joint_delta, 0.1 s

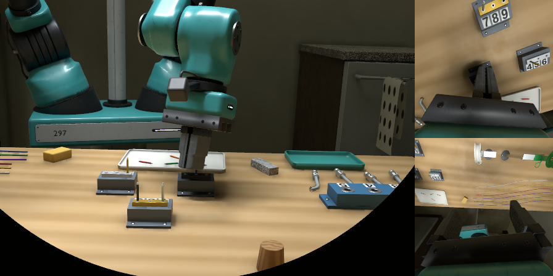R joints -8 27 82 -21 75 14, 643 -309 1145, 0 0 -100, 0 -100 0, 94. L joints -17 53 88 -22 33 -12, 730 49 873, 19 -18 -97, -70 -71 0, 2. Camera 1346 -107 1067, -93 27 -24, 27 96 3

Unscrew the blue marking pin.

L497496528400481757498
